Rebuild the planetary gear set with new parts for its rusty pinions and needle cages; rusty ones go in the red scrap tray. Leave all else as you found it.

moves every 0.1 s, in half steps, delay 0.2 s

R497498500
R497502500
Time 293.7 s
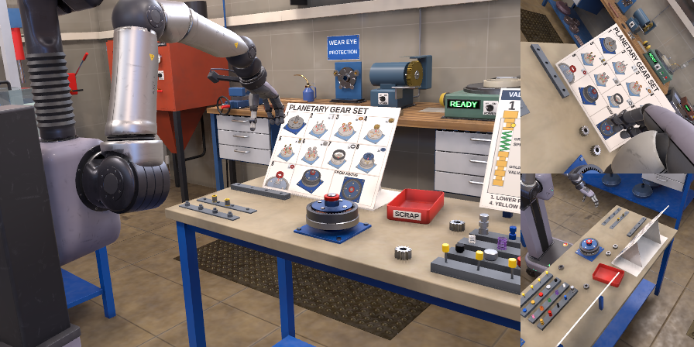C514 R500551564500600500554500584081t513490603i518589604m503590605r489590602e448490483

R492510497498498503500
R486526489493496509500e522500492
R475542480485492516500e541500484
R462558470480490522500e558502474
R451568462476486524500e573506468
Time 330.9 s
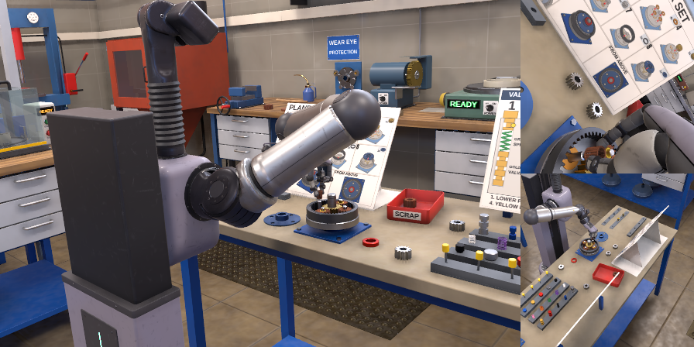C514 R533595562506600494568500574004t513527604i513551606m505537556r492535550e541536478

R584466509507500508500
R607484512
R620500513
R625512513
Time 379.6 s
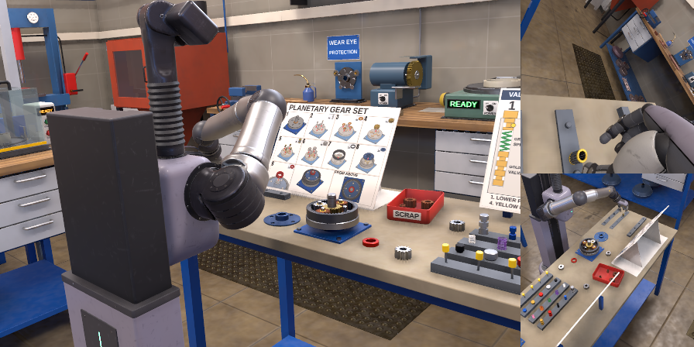C514 R459605627500600499513500599016t512520604i513559605m505537562r492534556e503540548

hold
R501498498
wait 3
R500510500
R499520502
R499532502e501518510
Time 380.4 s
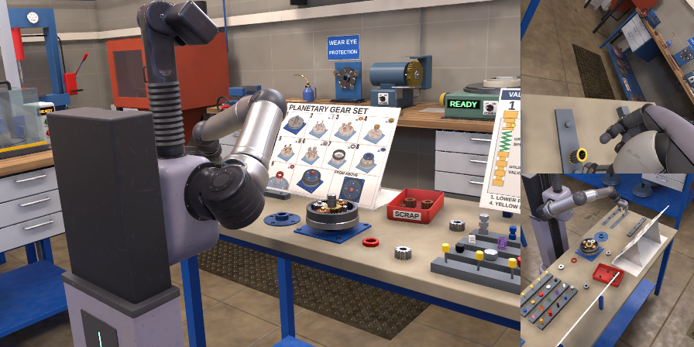C514 R459605627500600500513500599016t512520604i513559605m505537562r492534556e503540548

R499534502
R500534500
R498530499
R498520499
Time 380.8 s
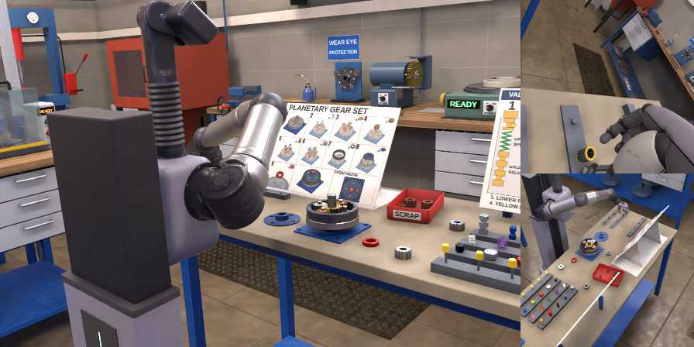C514 R459610627500600499513500599016t512520604i513559605m505537562r492534556e503542549

hold
hold
hold
hold
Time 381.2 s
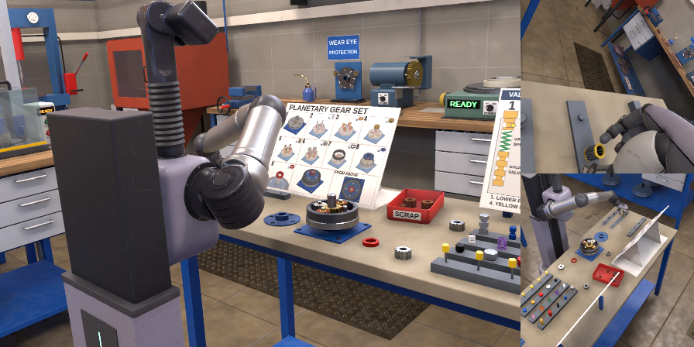C514 R459614627500600500513500599016t512520604i513559605m505537562r492534556e502543550

Rt500505500i499496500
hold
Ri500496500
Rt500504500i500495500
Ri500495500
Rt500504500i500495500
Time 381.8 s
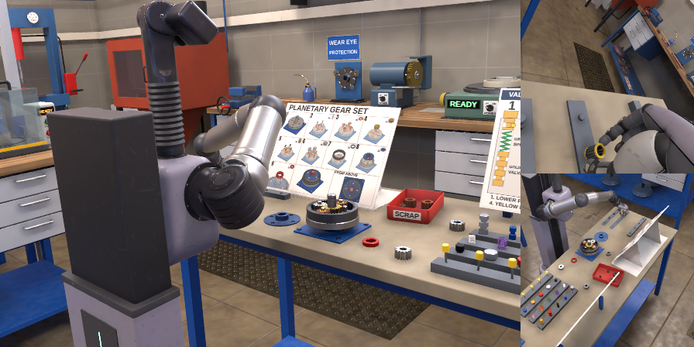C514 R459614627500600500513500599010t513524604i512556605m505537562r492534556e502543550

Rt500504500i501495500
Rt500501500i500498500
Rt500505498i501494498m500500499r500500499
Rt501508497i501491497m500500497r500500497
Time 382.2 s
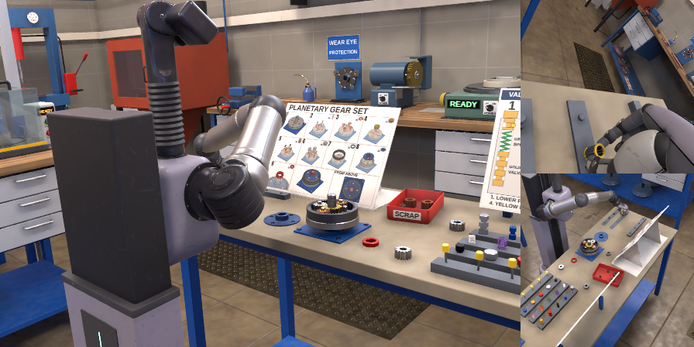C514 R459614627500600500513500599005t513527605i513552606m505537562r492534556e502543550

R500490500i501492497
R500472500t501509497i501492497m500500497
R500450500t501509498m500500497r500500498
R501436498r500500498
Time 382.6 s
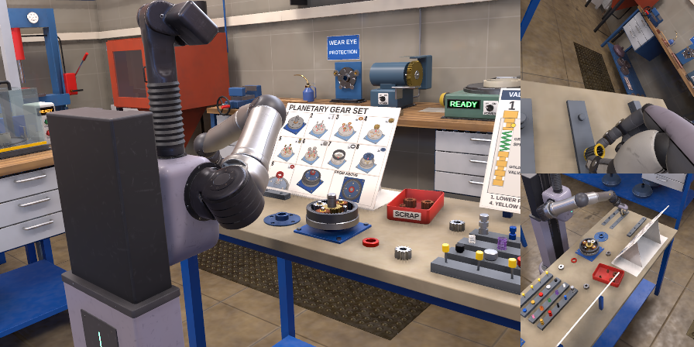C514 R459614627500600499513500599004t513527604i513550605m505537560r492534553e502543550

R510428490i501492498m500500497r500500498
R525428475e534468466
R547438455500504500500m500500498r500500498e550464454
R568454437500512500500m500500498e560460439
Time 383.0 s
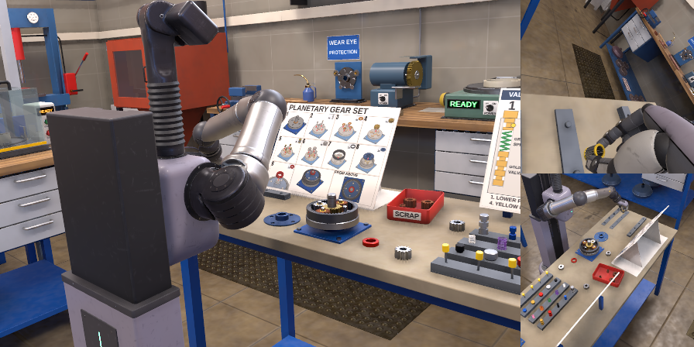C514 R460604627501600500513500599004t513528604i513550605m505537557r492534551e503539547

R583470422500520500500e564458428
R591478415498522499500m500500498r500501498e566462420
R596482411498520499500e568468412
R598484410497520501500e566474406
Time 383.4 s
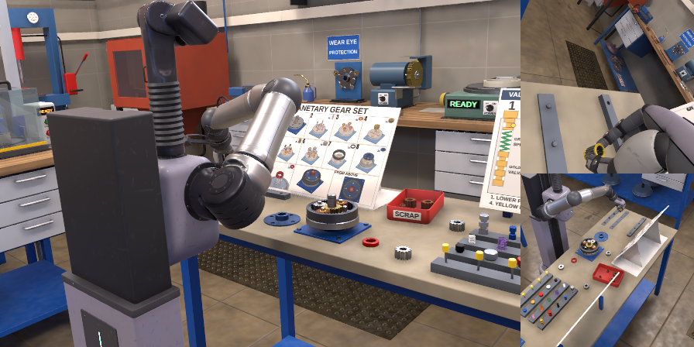C514 R470595618500600500519500598004t513528604i513551606m505537554r492534549e512533538

R598486410499520502500e565482401
R597484409500518500500m500501499r500501499e560488396
R597484409498518499500e556496392
R597484409498518499500e551504389
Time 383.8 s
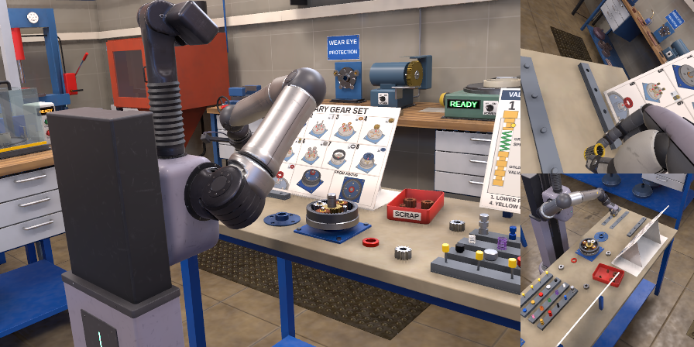C514 R487592603500600500530500595004t513528604i513551606m505537553r492535548e524528522

R598484410498520499500e547512387
R598484410498520499500e542520384
R597484409498520499500e538528384
R596486411498522499500e530536385
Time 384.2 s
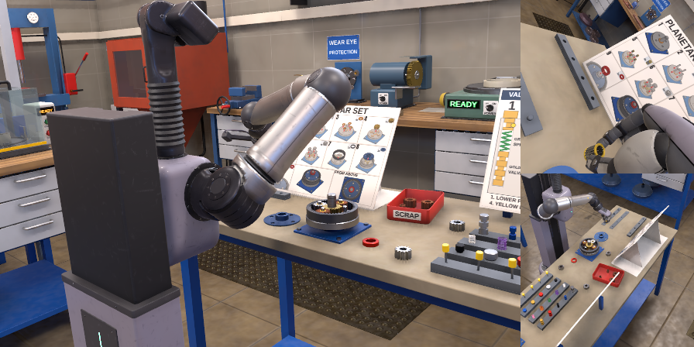C514 R504590588500600500541500591004t513528604i513551606m505538552r492536547e534528503

R596486411498520499500e526546384
R598490412498518499500e520558386
R598494412497516501500e517568389
R598498410498516499500e511578395
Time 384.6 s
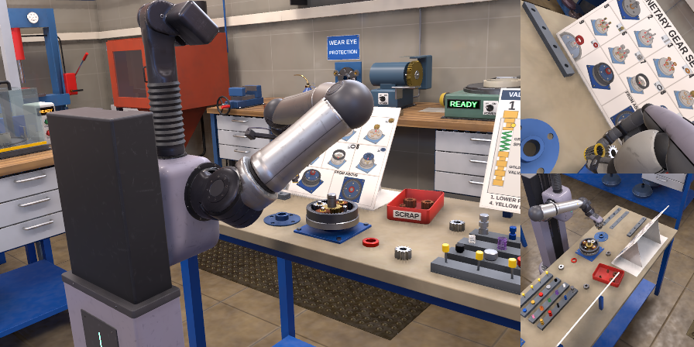C514 R521587572500600500551500586004t513528604i513551606m505538552r492536547e540534483

R594506414498518499500e506582405
R586520421498520499500e502584420
R566536440498520499500
R540544463498516499500
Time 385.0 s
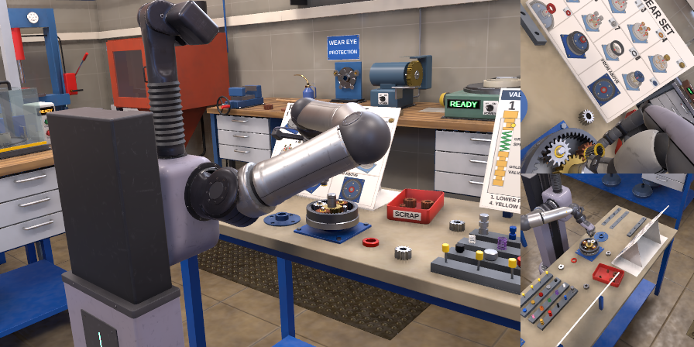C514 R538587557500600500559500580004t513528604i513551606m505538552r492536547e542547465

R517540484
R505524496
hold
hold
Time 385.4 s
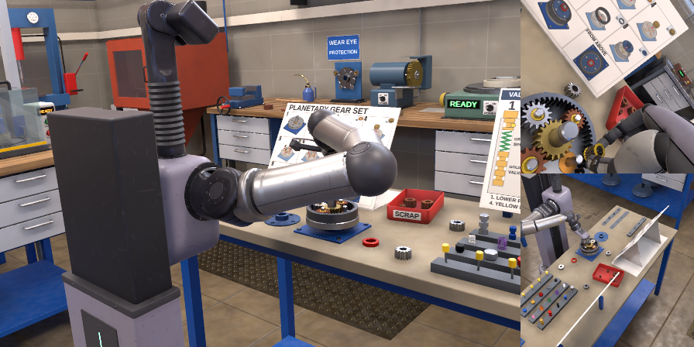C514 R547593549500600500567500575004t513528604i513551606m505538552r492536547e543557457

hold
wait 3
R498500504
hold
hold
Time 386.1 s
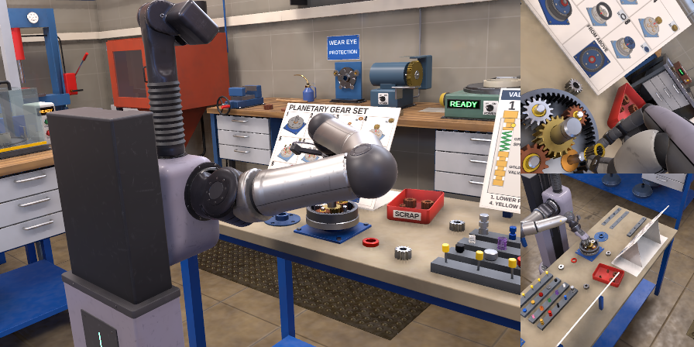C514 R547595549500600499567500574004t513528604i513551606m505538552r492536547e543557457

hold
R498504499
R498510499
R498514499
R498516499
